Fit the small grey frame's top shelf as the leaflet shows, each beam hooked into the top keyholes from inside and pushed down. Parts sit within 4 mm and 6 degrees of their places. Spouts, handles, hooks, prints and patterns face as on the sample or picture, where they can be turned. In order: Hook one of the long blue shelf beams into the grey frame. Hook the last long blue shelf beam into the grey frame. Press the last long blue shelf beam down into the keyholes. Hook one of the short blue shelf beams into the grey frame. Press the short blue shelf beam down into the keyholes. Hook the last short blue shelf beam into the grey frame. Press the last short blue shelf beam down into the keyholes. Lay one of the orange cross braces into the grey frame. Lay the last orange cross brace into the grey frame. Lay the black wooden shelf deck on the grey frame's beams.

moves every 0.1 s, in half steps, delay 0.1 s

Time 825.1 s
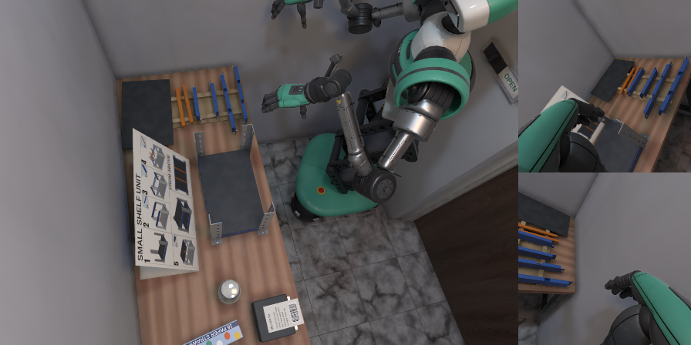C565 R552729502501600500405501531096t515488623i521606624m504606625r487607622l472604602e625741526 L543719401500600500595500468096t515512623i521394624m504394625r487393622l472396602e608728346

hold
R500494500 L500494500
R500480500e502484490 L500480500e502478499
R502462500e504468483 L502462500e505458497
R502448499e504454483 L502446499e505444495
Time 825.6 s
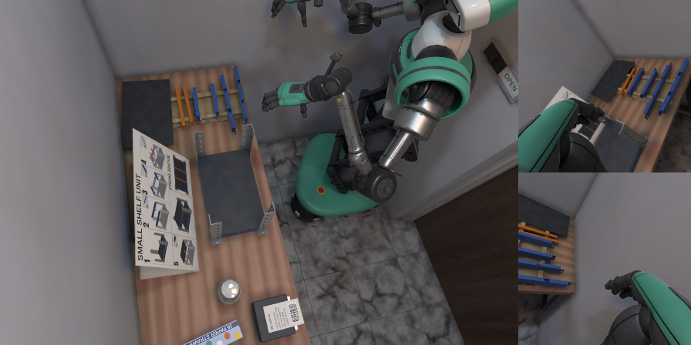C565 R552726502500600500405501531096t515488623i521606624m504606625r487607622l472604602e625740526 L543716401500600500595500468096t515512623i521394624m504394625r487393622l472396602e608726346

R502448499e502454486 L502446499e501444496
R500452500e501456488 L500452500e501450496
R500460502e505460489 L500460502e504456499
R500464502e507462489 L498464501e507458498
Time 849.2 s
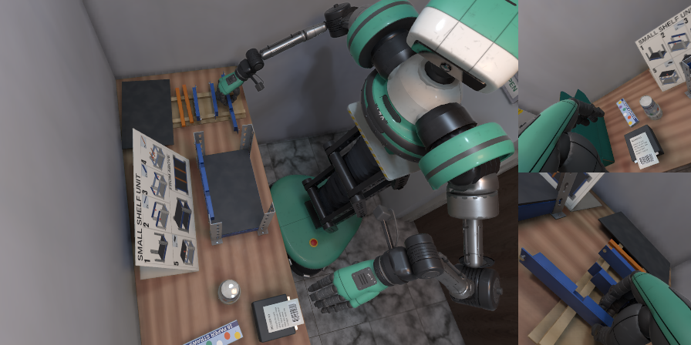C565 R501800460501600500407501462010t515532624i521557626m504556625r488553622l472553609e595720498 L564700274500600500593500536096t515512623i521394624m504394625r487393622l472396602e652706273

Ri499478490r501493497
R500490500t504536482i501477490r501493497
R500474500i503475489r501496498
R500456500t501535482r500497499
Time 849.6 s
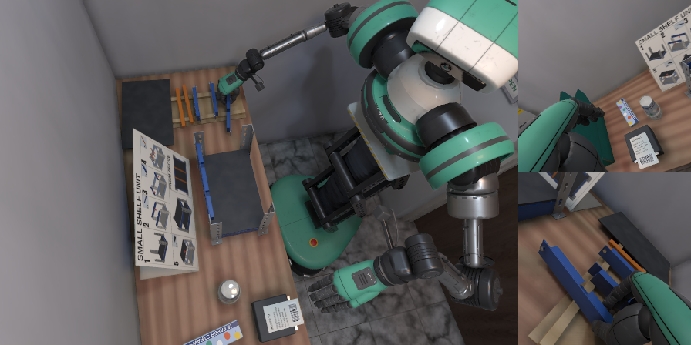C565 R501799460501600499407501462007t518535624i517559626m504555625r488549621l472552609e595719498 L564700274500600500593500536096t515512623i521394624m504394625r487393622l472396602e652706273

R500442500
R500450500
R500472500i498476489r501494497
hold
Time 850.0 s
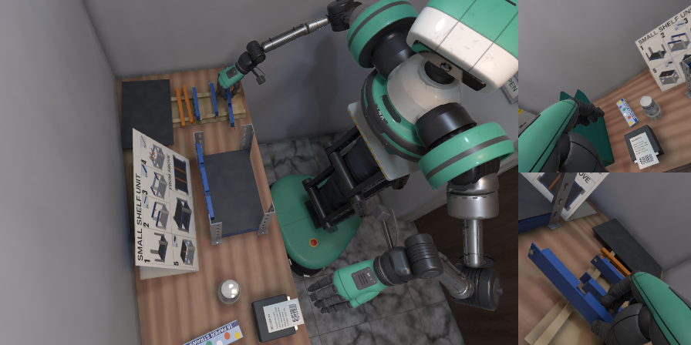C565 R501789460501600500407501462007t518534624i522558626m505555625r487551622l472552609e596715501 L564700274500600500593500536096t515512623i521394624m504394625r487393622l472396602e652706273

hold
Rt500535482i500475488
R501486496
R502462490
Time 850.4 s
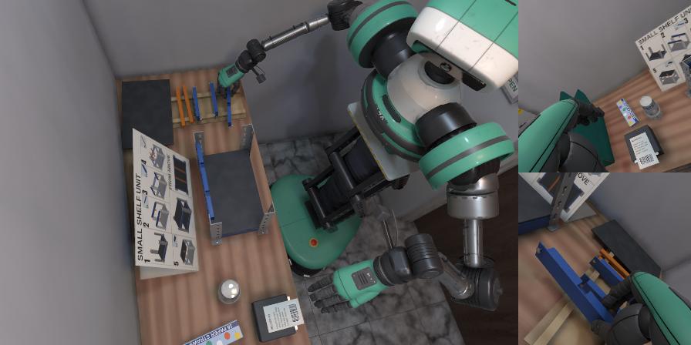C565 R501788460501600500407501462007t518535624i520559626m505555625r487550621l472552609e596715502 L564700274500600500593500536096t515512623i521394624m504394625r487393622l472396602e652706273

R502434484
R504410478t499536482i498476489
R505396472
R507392467
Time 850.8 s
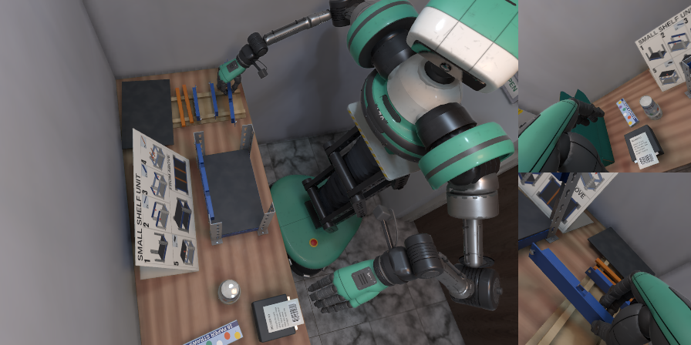C565 R501776457501600500407501462007t518534624i521558626m505555625r487550622l472552609e597712504 L564700274500600500593500536096t515512623i521394624m504394625r487393622l472396602e652706273

R506394460500498500500
R506398452
R509414434498498500500t498535482r502494497
R512436414e447474505
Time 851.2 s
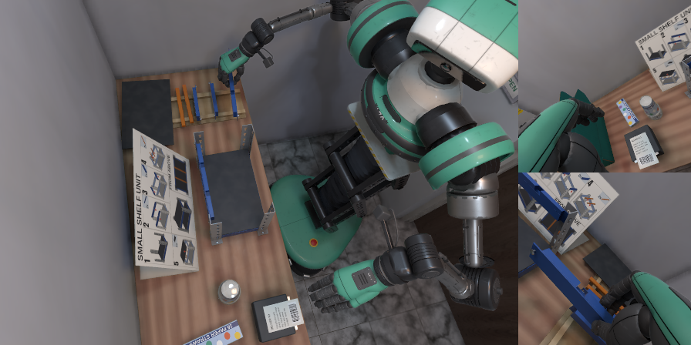C565 R503754449501600500408501461007t517534624i521558626m505555625r487550622l472552609e595708506 L564700274500600500593500536096t515512623i521394624m504394625r487393622l472396602e652706273

R516460399498498501500e434466501
R516474390498498501500e422460497
R517486395e425490479
R515492401e439542455
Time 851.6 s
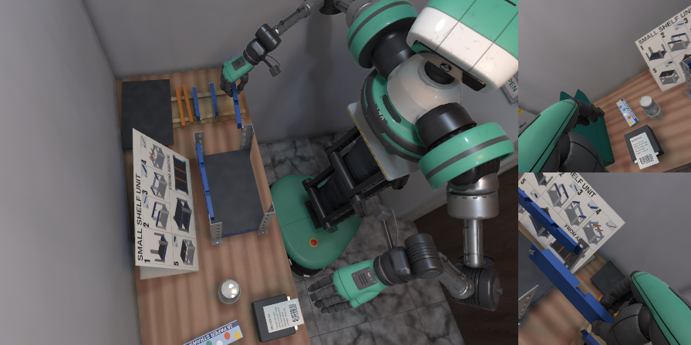C565 R506744428500600499408500460007t517534624i521558626m505555625r488551622l472552609e581702505 L564700274500600500593500536096t515512623i521394624m504394625r487393622l472396602e652706273

R516498397496500501500e449576433
R518498391e451580419
R518498389498498501500
R518498389
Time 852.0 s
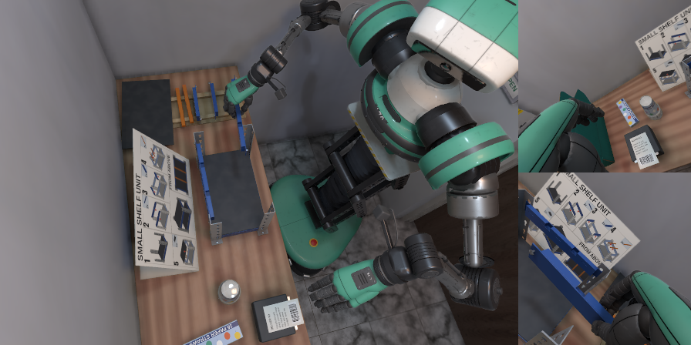C565 R509743407500600497408499460007t517534624i521558626m505555625r488551622l472552609e569714493 L564700274500600500593500536096t515512623i521394624m504394625r487393622l472396602e652706273

R518500389498498500500
R516500389498498500500t497535483m500491496r501494497
R518506391498498501500
R520520400498498501500
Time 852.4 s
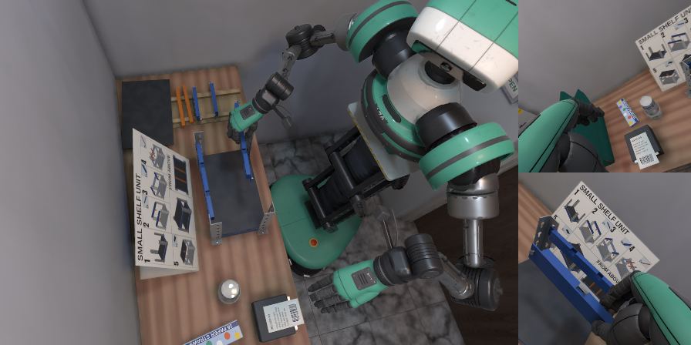C565 R513743383500600497409499459007t517534624i521558626m505555625r488551622l472552609e560725471 L564700274500600500593500536096t515512623i521394624m504394625r487393622l472396602e652706273

R518540420
R513562456
R510572486
R506564501
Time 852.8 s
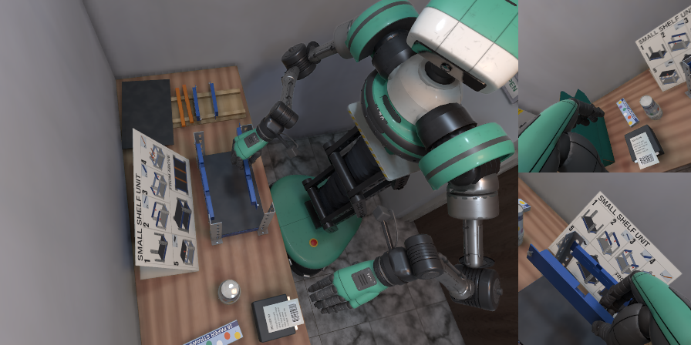C565 R517751366499600497409498458007t516534624i521558626m504555625r488551622l472552609e559731457 L564700273500600500593500536096t515512623i521394624m504394625r487393622l472396602e652706273

R503542505
R501520502
hold
hold
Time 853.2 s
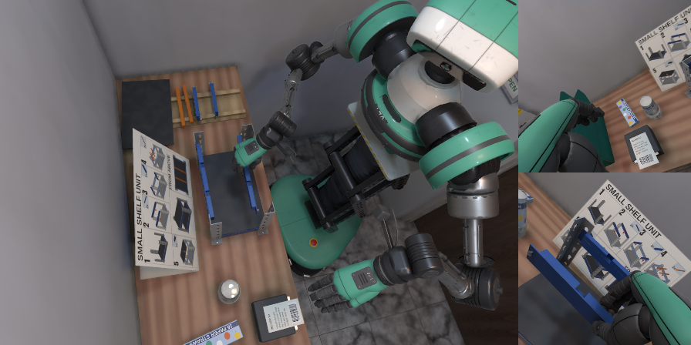C565 R518761366499600496409498458007t516534624i521558626m504555625r488551622l472552609e563733459 L564700274500600500593500536096t515512623i521394624m504394625r487393622l472396602e652706273

hold
R513500505501496502500
R525502506503494503500
R537500509503496503500
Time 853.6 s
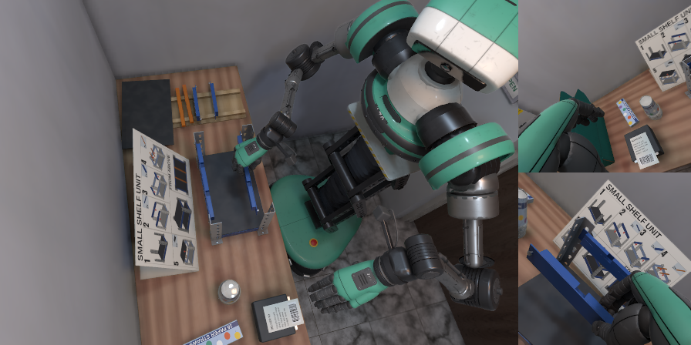C565 R518761366499600496410497457007t516534624i521558626m504555625r488551622l472552609e563733460 L564700273500600500593500536096t515512623i521394624m504394625r487393622l472396602e652706273

R539498510
R531498506
R520498503
R512500503t496535482r501493496e498498508
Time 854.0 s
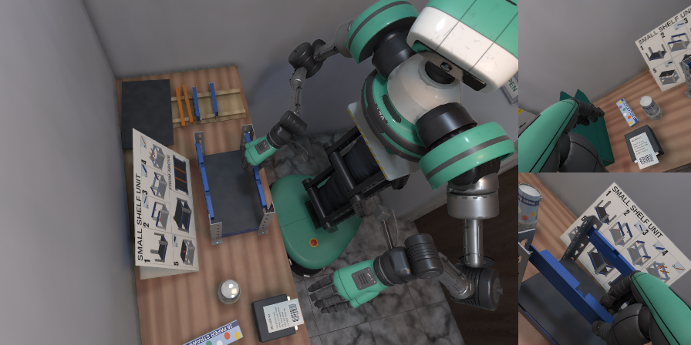C565 R526761368497600498410497456007t516534624i521558626m504555625r488551622l472552609e566734462 L565700274500600500593500536096t515512623i521394624m504394625r487393622l472396602e652706273

R512500503
R512500503
R514500503
R517498506
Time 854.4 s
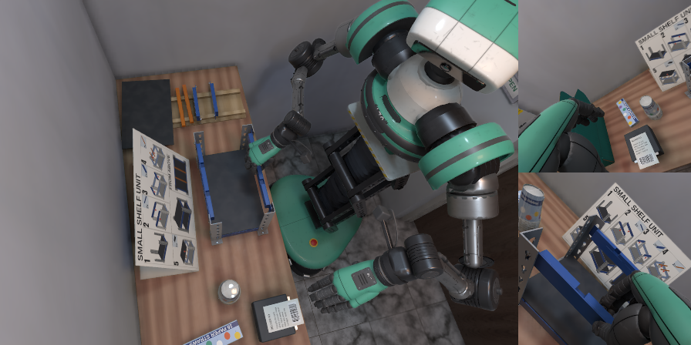C565 R528762369498600498410497456008t516534624i521558626m504555625r487551621l472552609e566734463 L564700274500600500593500536096t515512623i521394624m504394625r487393622l472396602e652706273

R523498506
R529500507499498504500t496533484i499474488m500489494
R533500508498498508500
R531500508t504534483i499474489r501494497l501498499
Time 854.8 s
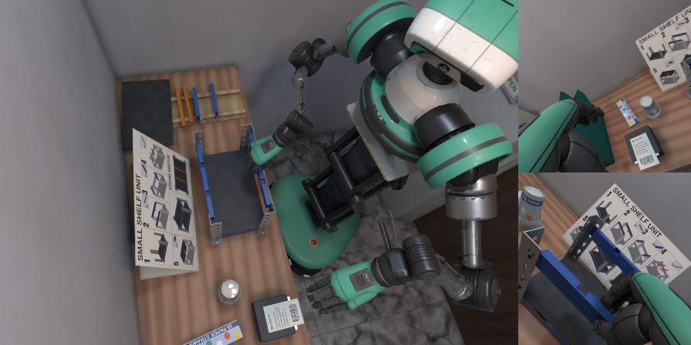C565 R529761369495600497410495456007t515537623i520560627m504558626r487554622l472552609e567734465 L563701273500600500593500536096t515512623i521394624m504394625r487393622l472396602e652706273

hold
R526500505500500498500
hold
hold
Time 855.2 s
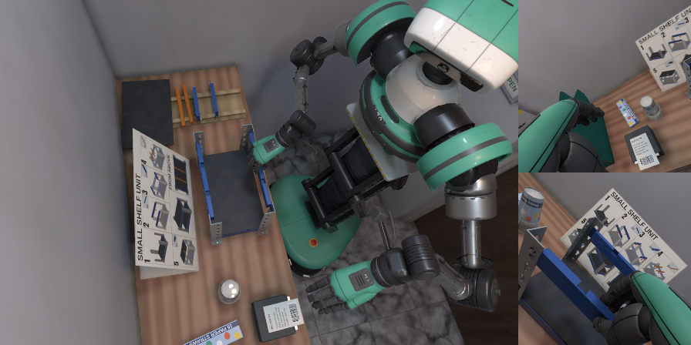C565 R530761370492600496411491456007t517539623i522563627m503559627r486556623l472554610e568734466 L563701273500600500593500536096t515512623i521394624m504394625r487393622l472396602e652706273

R516504502499500504500
R508510502497500512500
R505520503496500515500
R505528503497500514500r502493497
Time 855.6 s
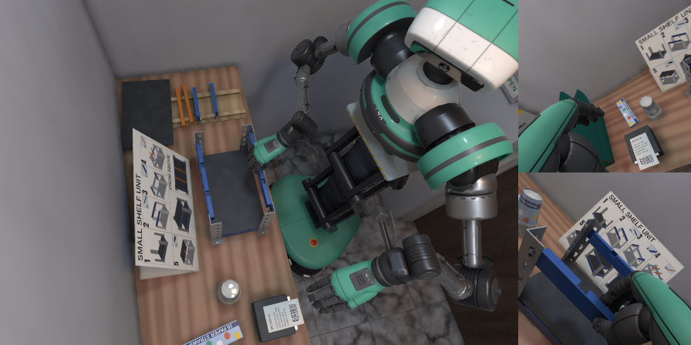C565 R530762370487599495411487456007t517538623i523562627m503559626r487555622l472554610e569734467 L564701273500600500593500536096t515512623i521394624m504394625r487393622l472396602e652706273

R506532501500500508500
R506534501501502504500
R503530503
R503534503
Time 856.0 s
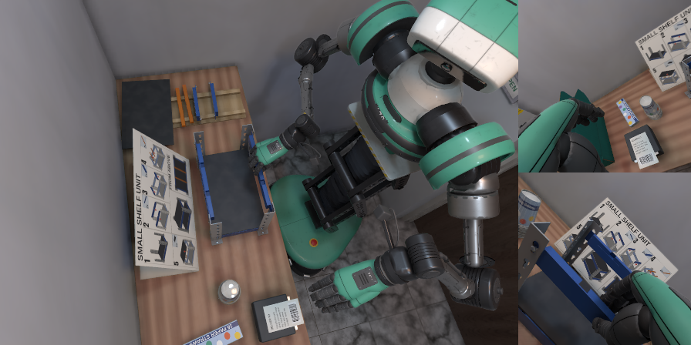C565 R530764370479598493413478456007t518538623i523562627m503558626r488556622l471554610e571734469 L565700274500600500593500536096t515512623i521394624m504394625r487393622l472396602e652706273

R501534502503500497500
hold
R501534502
hold
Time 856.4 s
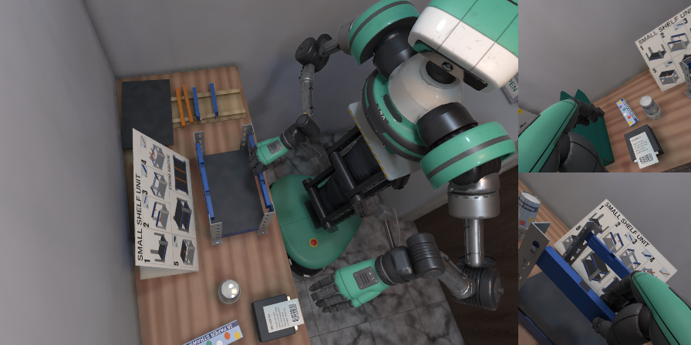C565 R530765370478597492413477456007t518538623i523562627m503558626r488555622l471554610e571734469 L565700274500600500593500536096t515512623i521394624m504394625r487393622l472396602e652706273

R502532500t501525489i497479492m501490496r500495498l502498499
R502518500502500499500t500509497i499493498m500497499r500498499l501499500
R500502502500500500500t500499500i501500500m500501500r500501500l500501500
R500500502i501501500r501501500l500501500
R500496500t500498500i501501500m500501500r501502500l500502500
R502478500t500498500i500502500m500502500r500502500l500503500
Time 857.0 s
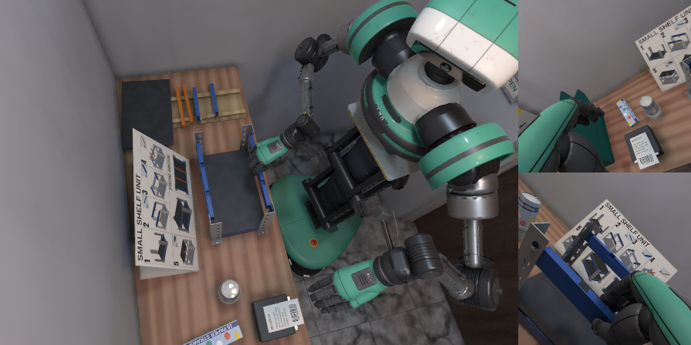C565 R530764370479597492413477456011t518536623i523564628m503560626r487557623l470555610e571734470 L564700273500600500593500536096t515512623i521394624m504394625r487393622l472396602e652706273

R501456496t499494500i500505499m500505499r500506499l500506500e484494492
R500448477500504498500t498490500i499509498m500508499r500511499l501511500
R499454454501510494500t498492501i499504498m501506499r500509499
R501474430501516488500t498496501i499500499l502508499
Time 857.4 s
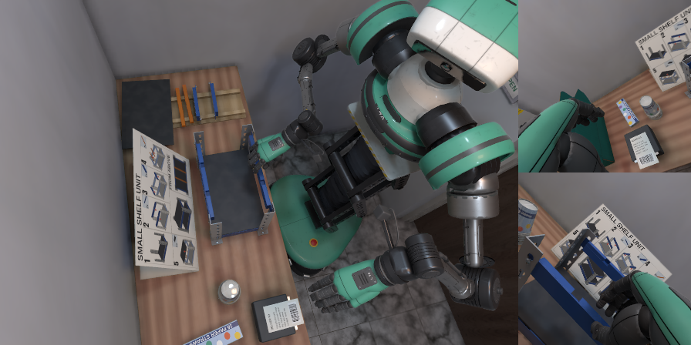C565 R530757368479597492413478457022t517530623i523569626m503565626r488564622l470562610e569734466 L565700274500600500593500536096t515512623i521394624m504394625r487393622l472396602e652706273

R503492416502520486500i499497500l501505499
R503502410502520486500t499500500
R503502414502518486500
R503500431501514488500e496492410
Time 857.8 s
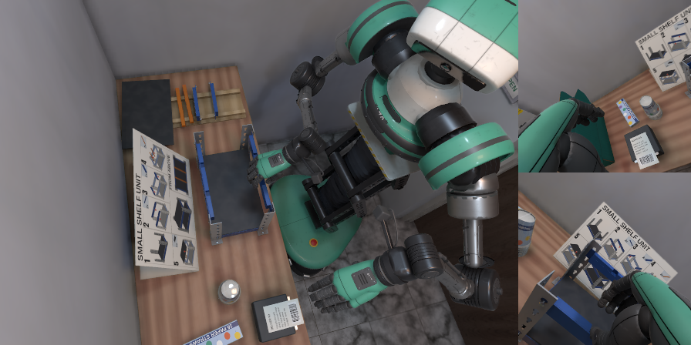C565 R530754352487599496406487469027t515526624i521569626m504568625r488569621l472570609e567738442 L564700274500600500593500536096t515512623i521394624m504394625r487393622l472396602e652706273

R503500449502512492500l501500500
R501510473
R500522492
R500532500498500500500
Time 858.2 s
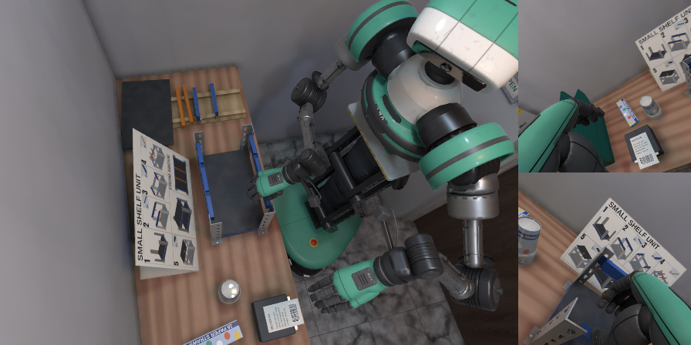C565 R531755340493600498403493477027t515526624i521568626m504568625r488569621l473571609e567737428 L564700273500600500593500536096t515512623i521394624m504394625r487393622l472396602e652706273

R500538502
R499550504
R497554503
R495548503t501495502
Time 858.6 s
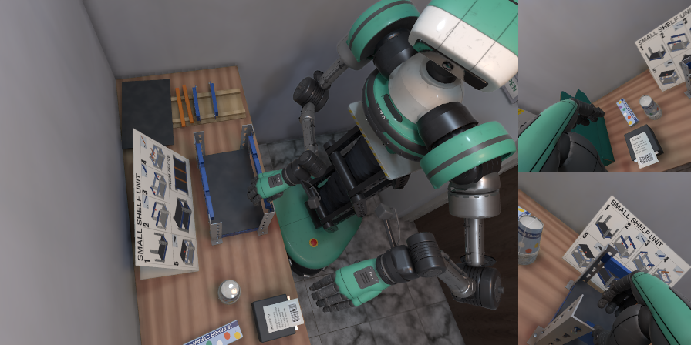C565 R532758340493600496403493477024t514530623i521568626m504568625r488569621l473571609e568738429 L565700274500600500593500536096t515512623i521394624m504394625r487393622l472396602e652706273

R493540502t502494503
R491514504t503492504
R491488504t503491504
R494484500t501490503
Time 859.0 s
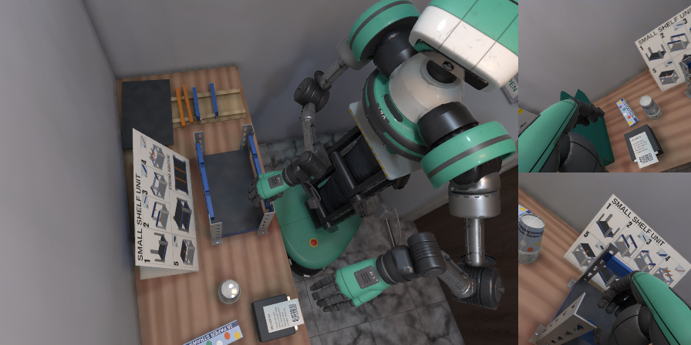C565 R532759340494600497403494477023t515530623i521568626m504568625r488569621l473571609e569738429 L565700274500600500593500536096t515512623i521394624m504394625r487393622l472396602e652706273

R500488500t500495501
Rt499502499
hold
Rt499503499
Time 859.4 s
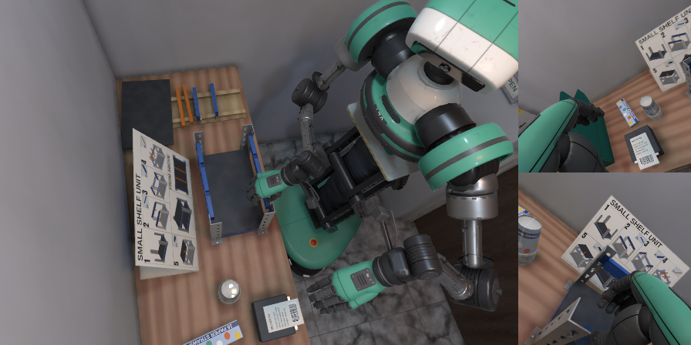C565 R531757340494600498403493477031t516522626i521568626m504568625r488569621l473571609e568738428 L564700273500600500593500536096t515512623i521394624m504394625r487393622l472396602e652706273

hold
R496500499
hold
hold
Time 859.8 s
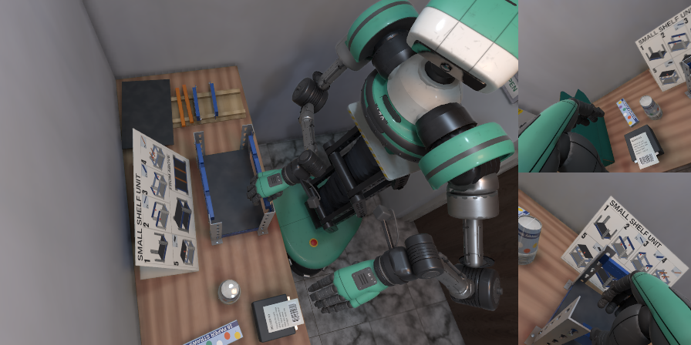C565 R531757340493600498403493477028t515525625i521568626m504568625r488569621l473571609e568738428 L564700274500600500593500536096t515512623i521394624m504394625r487393622l472396602e652706273

hold
R500474500e489492495
R497448503e482486489
R481430518e474484495
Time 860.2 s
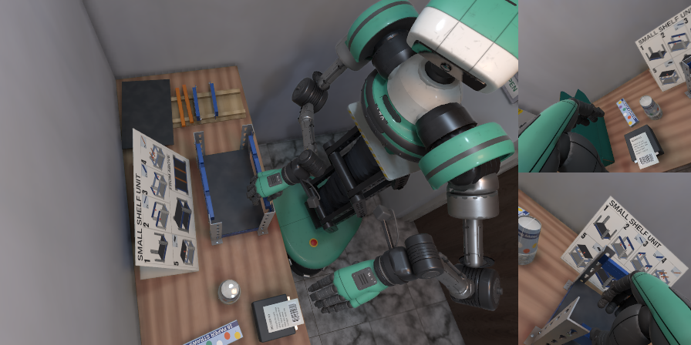C565 R531755340493600498403493477028t515525625i521568626m504568625r488569621l473571609e567737428 L565700274500600500593500536096t515512623i521394624m504394625r487393622l472396602e652706273

R464430536500498498500
R444454558500496498500
R430480573e468486562
R422496579500498498500e469486573
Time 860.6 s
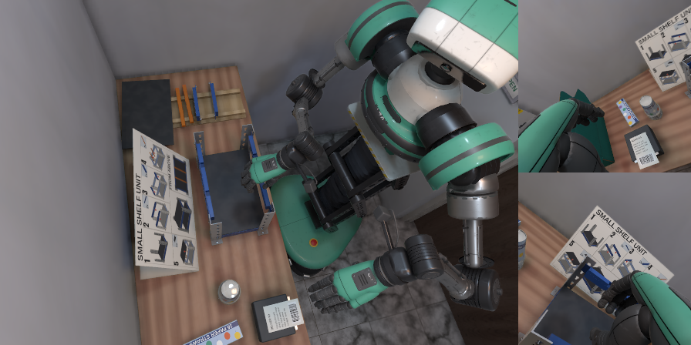C565 R524742347494600498403494475028t515525625i521568626m504568625r488569621l473571609e562734430 L565700273500600500593500536096t515512623i521394624m504394625r487393622l472396602e652706273

R420498579500496498500
R422500577
R422498577502496500500
R422498577
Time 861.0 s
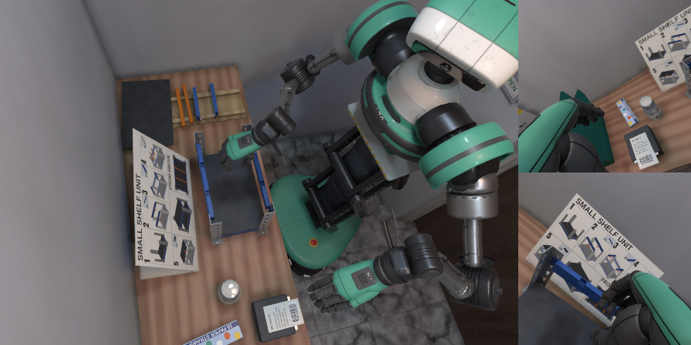C565 R507741364495600498404495473028t515525625i521568626m504568625r488569621l473571609e557732445 L564700274500600500593500536096t515512623i521394624m504394625r487393622l472396602e652706273

R422500577500498498500
R424500580500498498500
R424500580500496498500
R426502580
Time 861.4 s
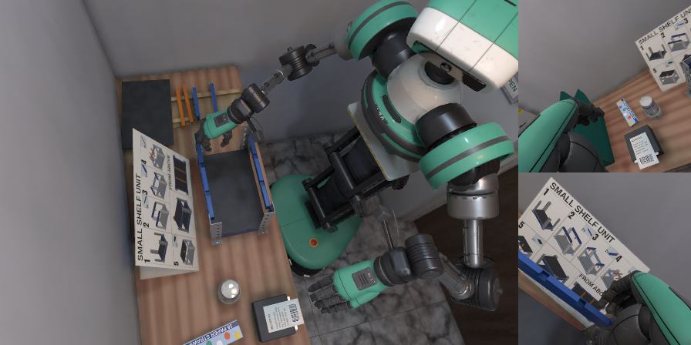C565 R491741380496600498404496471028t515525625i521568626m504568625r488569621l473571609e555728456 L564700274500600500593500536096t515512623i521394624m504394625r487393622l472396602e652706273

R429502583500496500500
R436506587500496498500e498476547
R446512591
R459518597500498500500
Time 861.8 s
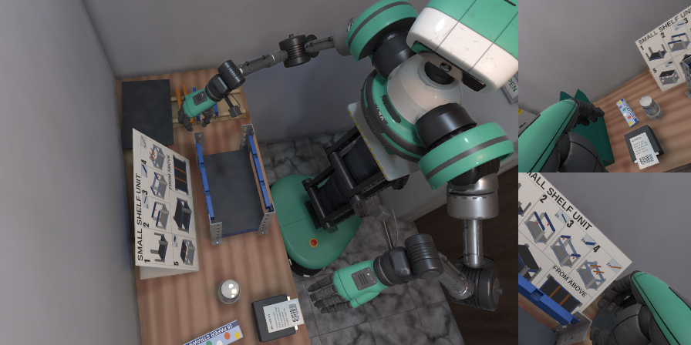C565 R476742397498600499405498468028t515525625i521568626m504568625r488569621l473571609e554724465 L564700274500600500593500536096t515512623i521394624m504394625r487393622l472396602e652706273

R474526601502496500500
R492532603
R509538601500498498500
R527542596500498498500
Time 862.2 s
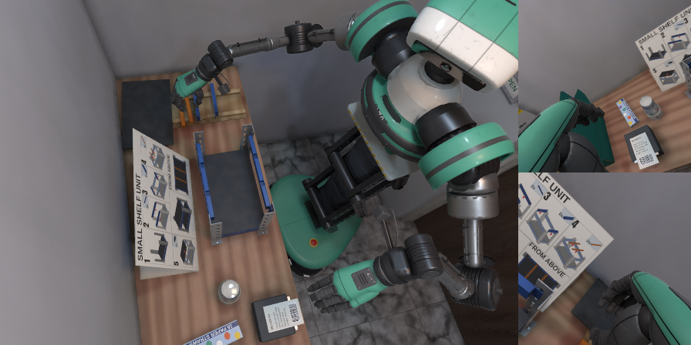C565 R469748418499600499406498466028t515525625i521568626m504568625r488569621l473571609e559721476 L564700274500600500593500536096t515512623i521394624m504394625r487393622l472396602e652706273

R537544590500498498500
R544546586
R546550584502498499500
R546556580
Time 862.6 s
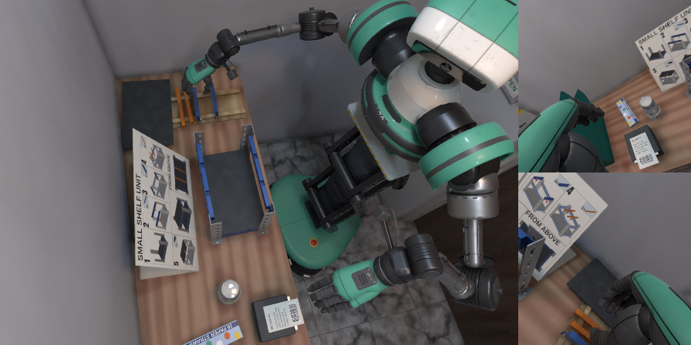C565 R476757438500600499406499465028t515525625i521568626m504568625r488569621l473571609e571718490 L564700274500600500593500536096t515512623i521394624m504394625r487393622l472396602e652706273

R540566576500498498500
R532578568500498498500
R524584560
R513586545
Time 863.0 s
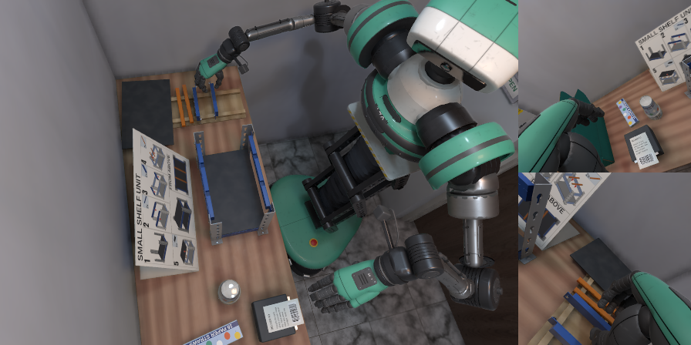C565 R485771454500600499407500463028t515525625i521568626m504568625r488569621l473571609e584717498 L565700274500600500593500536096t515512623i521394624m504394625r487393622l472396602e652706273

R505580530
R499564518
R497546512
R499524506
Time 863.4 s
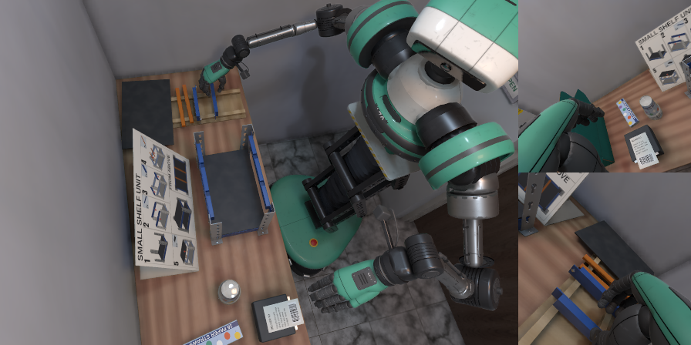C565 R487787462501600499407501463028t515525625i521568626m504568625r488569621l473571609e586720496 L564700274500600500593500536096t515512623i521394624m504394625r487393622l472396602e652706273

hold
R500500500
hold
R500504500
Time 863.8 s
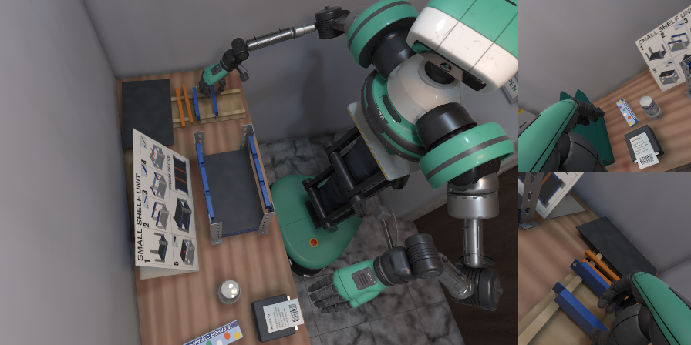C565 R486790462501600500407500463028t515525625i521568626m504568625r488569621l473571609e586721495 L564700274500600500593500536096t515512623i521394624m504394625r487393622l472396602e652706273

R500524498
R499542498
R499542498500502500500
R498532500
